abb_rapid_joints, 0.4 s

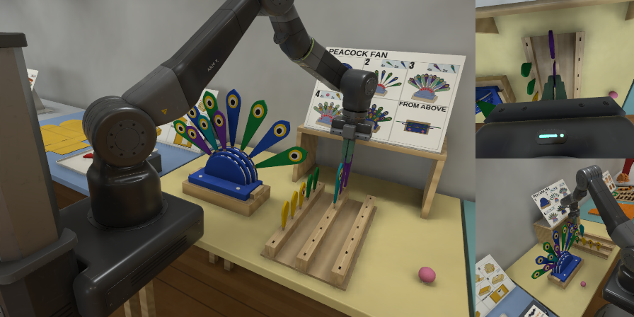R joints 25 59 59 0 62 -26, 610 -332 186, 0 0 -100, 0 -100 0, 3. Torso joints 536. Base. Camera -319 -504 557, 79 47 -40, 53 -85 3
MoveAbsJ [25.3,58.7,59.1,0.1,62.0,-25.6], vmax, fine, tool0;
g_MoveTo 2.5;
Set_torso [536.0];
Set_base [0.0,0.0,0.0];

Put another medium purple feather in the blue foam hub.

MoveAbsJ [25.1,53.8,58.1,0.1,67.7,-26.6], vmax, fine, tool0;
g_MoveTo 0.0;
Set_base [0.0,0.1,0.0];
